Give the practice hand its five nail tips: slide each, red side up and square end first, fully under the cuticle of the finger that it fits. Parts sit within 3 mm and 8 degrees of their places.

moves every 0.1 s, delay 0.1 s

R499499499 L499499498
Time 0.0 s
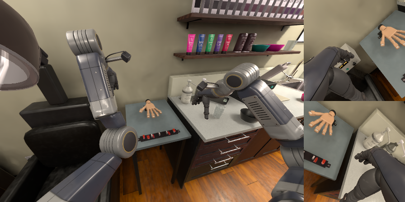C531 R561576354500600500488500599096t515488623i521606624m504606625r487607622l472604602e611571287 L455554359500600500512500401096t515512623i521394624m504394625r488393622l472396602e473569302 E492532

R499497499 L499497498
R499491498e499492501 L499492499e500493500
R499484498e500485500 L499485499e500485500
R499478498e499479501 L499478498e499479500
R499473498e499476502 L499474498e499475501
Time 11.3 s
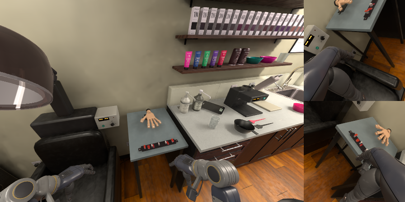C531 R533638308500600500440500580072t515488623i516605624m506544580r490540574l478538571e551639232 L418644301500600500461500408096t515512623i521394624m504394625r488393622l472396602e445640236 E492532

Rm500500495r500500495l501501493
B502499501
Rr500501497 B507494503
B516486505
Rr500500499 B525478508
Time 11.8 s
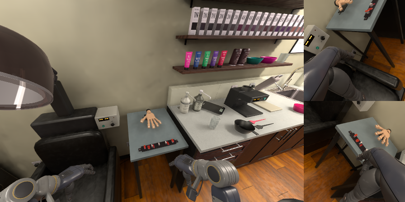C531 R533638308500600501440500580072t515488623i515606624m506544574r490540567l479540560e552639234 L418644301500600500461500408096t515512623i521394624m504394625r488393622l472396602e446640237 E492532

B533472511
B539467514
B544462515
B547460516
B549459517
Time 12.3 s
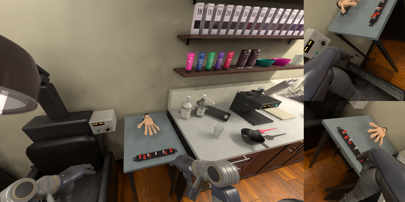C531 R533638308500600500440500580072t515488623i515606624m506544574r490540566l479540560e551639233 L418644301500600500461500408096t515512623i521394624m504394625r488393622l472396602e446640236 E492532

B549458518
B548459517
B545462515
B540466514
B533471512
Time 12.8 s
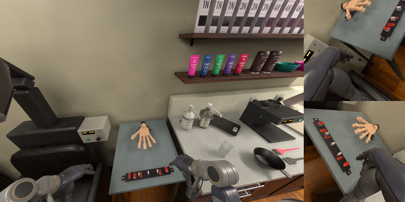C531 R532639308500600500440500580072t515488623i515606624m506544574r490540566l479540560e550638232 L417644300500600500461500408096t515512623i521394624m504394625r488393622l472396602e445640235 E492532

B526477509
B518484506
B510492504
hold
hold
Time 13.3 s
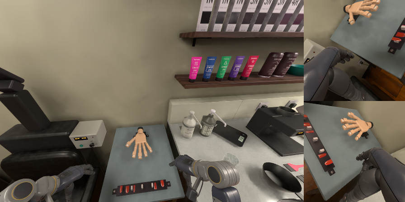C531 R532638307500600500440500580072t515488623i515606624m506544574r490540566l479540560e550638231 L417644300500600500461500408096t515512623i521394624m504394625r488393622l472396602e445640234 E492532

R498499498
hold
hold
hold
hold
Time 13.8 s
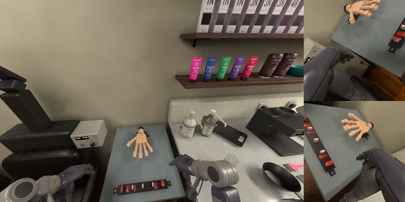C531 R532638308500600500440500580072t515488623i515606624m506544574r490540566l479540560e551639233 L418644301500600500461500408096t515512623i521394624m504394625r488393622l472396602e445640236 E492532

hold
hold
E503508
E510531
E520560
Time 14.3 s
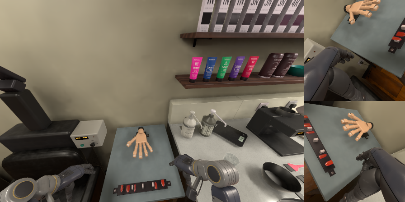C532 R533638308500600500441500580072t515488623i515606624m506544574r490540566l479540560e551638232 L418644301500600500460500408096t515512623i521394624m504394625r488393622l472396602e446639236 E493533

E527580
E527579
E519556
hold
hold
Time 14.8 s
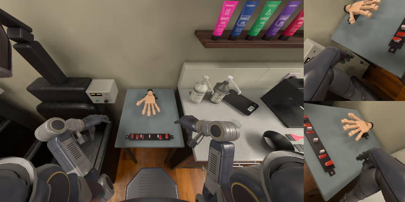C551 R542631307500600500450500587072t515488623i515606624m506544574r490540566l479540560e551631230 L427637314500600500450500413096t515512623i521394624m504394625r488393622l472396602e447633246 E499552

hold
hold
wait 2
R499501499500499500500t500502501i500498501
R498502500500497500500t500510502i500490502
R497503500500495500500t500512501i500488501
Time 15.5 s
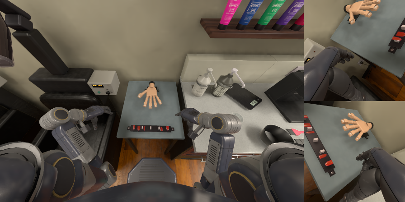C554 R543631307500600500450500587070t515489623i515604624m506544574r490540566l479540560e551631230 L428636316500600500449500414096t515512623i521394624m504394625r488393622l472396602e447632247 E500554

R496504500500494500500t500513501i500489500
R495506500500492500500i500494498
R493507500501490500500i500491488
R492508501501488500500t500501497i501488482
R491510501500486500500t500505493i501490485
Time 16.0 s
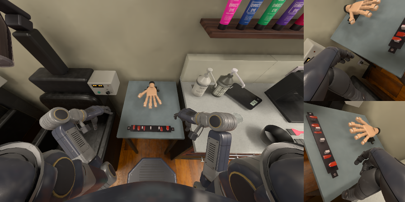C554 R540634308500600501438500578045t515504625i516583619m506544574r490540566l479540560e551631231 L428636316500600500449500414096t515512623i521394624m504394625r488393622l472396602e447632247 E500554

R490511501500485500500t500510486i501491493
R489511501500484501500t501510484i501490499
R489512501500484501500t501510488i501490500
R489512501500484500500t501510494i501495499
R489512501500484500500t501510498i500497499
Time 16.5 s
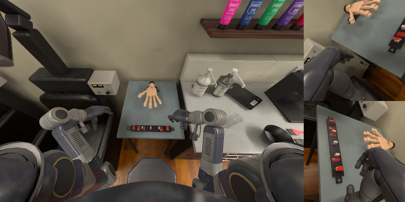C554 R534640309499600500419499559025t517516608i517568608m506544574r490540566l479540560e551631234 L428636316500600500449500414096t515512623i521394624m504394625r488393622l472396602e447632247 E500554

R489513501500483500500t500504500i500498499
R490513501501483500500t500503498i501492497m500500498r500500498l500500498
R491513501501484500500t500501500i500499501m500500501r500501500l500499500
R492513501500485500500t501503500i500501501m500500501r500500501
R493512501500486501500t500502500i500500501m500500501r500500501l500500501
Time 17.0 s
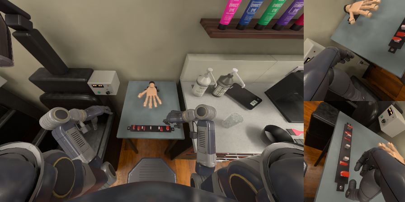C554 R528648310500600501404500528012t517526606i518563607m506543574r490540565l479539559e551632240 L428636316500600500449500414096t515512623i521394624m504394625r488393622l472396602e447632247 E500554

R494510500500488501500t500508498i501493497m500500497r500500498l500501498
R495509500500489500500t500501500i500501500m500500501r499500500l500501500
R497508500500491500500m500500501r500500501l500500501
R498506500500493500500r500500501
R499504499500495500500
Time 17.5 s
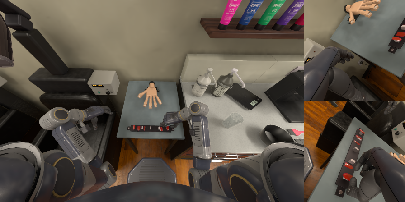C554 R525653311499600500400499508010t517529606i518564607m506543574r490540566l478539560e550632244 L428636315500600500449500414096t515512623i521394624m504394625r488393622l472396602e447632247 E500554

R499503499500497500500
hold
hold
hold
R501503499
R501508499
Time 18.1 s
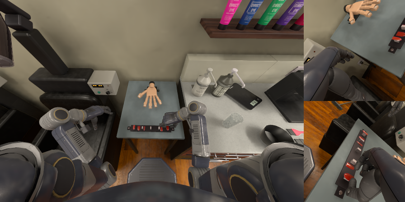C554 R525655311499600500400499504011t517529606i518565607m506543574r490540566l478539560e550632244 L428636315500600500449500414096t515512623i521394624m504394625r488393622l472396602e447632247 E500554

R500512499
R500513499501500500500
R500510498
R500505499
hold
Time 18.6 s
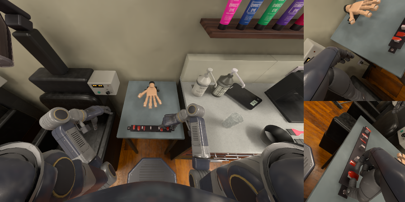C554 R525660311499600501400499504011t517529606i518565607m506543574r490540566l478539560e551632241 L428636315500600500449500414096t515512623i521394624m504394625r488393622l472396602e447632247 E500554

hold
hold
Rt500505500i500495500
hold
Ri500495500
Ri501495500
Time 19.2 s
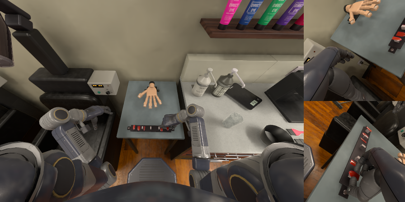C554 R525661311499600501400499504005t517533606i518561608m506543574r490540566l478539560e551632241 L428636316500600500449500414096t515512623i521394624m504394625r488393622l472396602e447632247 E500554

Ri501495500
Rt500499499i500499499l501500499
Rt501502498i500498498m500500497r500500497l501500498
Rl501500497
Rt501504499i501496499m500500497r500500497
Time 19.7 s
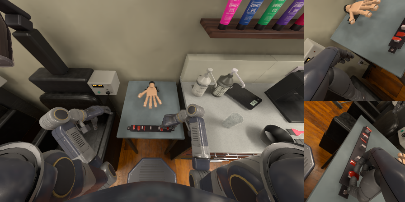C554 R525661311499600501400499504004t518533606i518559608m506543573r490540565l479539558e551632241 L428636316500600500449500414096t515512623i521394624m504394625r488393622l472396602e447632247 E500554

R501498499t500503499m500500497r500500497l500500498
R501495499m500500497r500500497l500500498
R500492499m500500497l500500498
R500490499
R500489499m500501498r500501498l500501498
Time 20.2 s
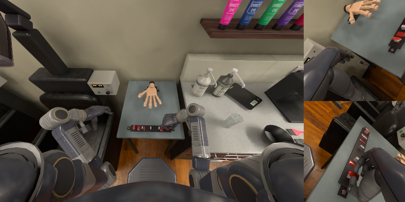C554 R525658311499600501400499504003t518533606i519559608m506543568r490540561l479540555e550632242 L428636316500600500449500414096t515512623i521394624m504394625r488393622l472396602e447632247 E500554

R500490499
R500492499
R500494499
hold
hold
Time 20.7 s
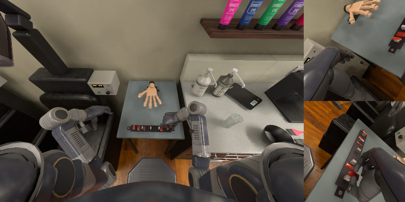C554 R525654311499600501400499504004t518533606i519559608m506544566r490541559l479540553e550632244 L428636316500600500449500414096t515512623i521394624m504394625r488393622l472396602e447632247 E500554

hold
R497497502
R493493505499500500500
R485489510
R478487516499500500500
R471488523498500501500
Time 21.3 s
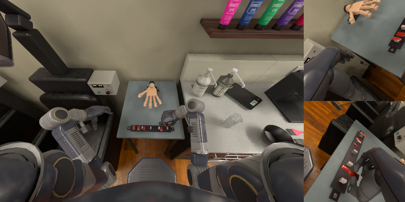C554 R520651315499600500400499504004t518533606i519559608m506544566r490541559l479540553e549632251 L428636316500600500449500414096t515512623i521394624m504394625r488393622l472396602e447632247 E500554

R466491527
R465494529498501501500
R467497531
R472500530499500501500
R479501526499500501500
